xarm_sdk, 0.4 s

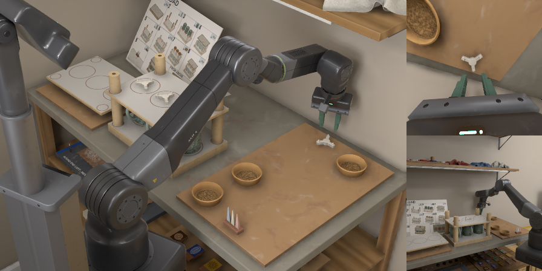R 780 -280 73, 20 3 -98, -11 99 1, 34. Base. Camera -771 -671 1142, 72 38 -58, 47 -88 1
arm.set_servo_cartesian([780.3, -279.7, 72.6, 179.6, 11.6, -173.5])
arm.set_gripper_position(260)
base.move(0.0, 0.0, 0.0)

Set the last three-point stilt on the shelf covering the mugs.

arm.set_servo_cartesian([782.4, -283.0, 65.1, 179.7, 12.0, -173.3])
base.move(0.1, 0.1, 0.0)
